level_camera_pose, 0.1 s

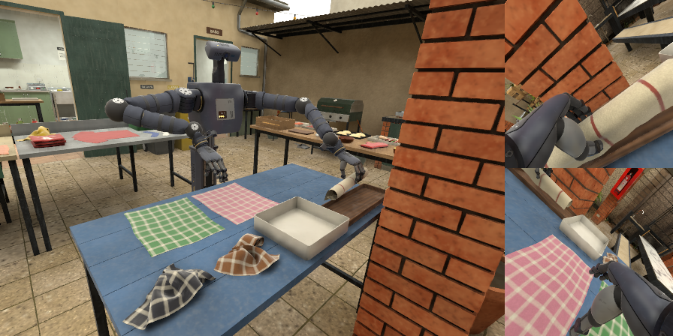R -143 399 1041, 6 100 -5, 78 -7 -62, 96, tips 15 -12 123, 21 106 124, 4 107 125, -12 107 122, -28 104 102. L 488 418 1119, 17 97 -17, -67 24 70, 43, tips 17 -13 125, 22 -71 126, 4 -71 126, -12 -70 121, -28 -65 109. Base. Camera 529, 1 32 95, 100 -4 0
R464600510506600495578493438096t500500500i500500500m500500500r500500500l500500500 L622604530517597483433524570043t500500500i500500500m500500500r500500500l500500500 B500500500

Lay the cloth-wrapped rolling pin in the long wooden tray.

Rt501500500 L622604530517597483433524570028t501466492i499519494m500511497r500502500l500500501 B507500500
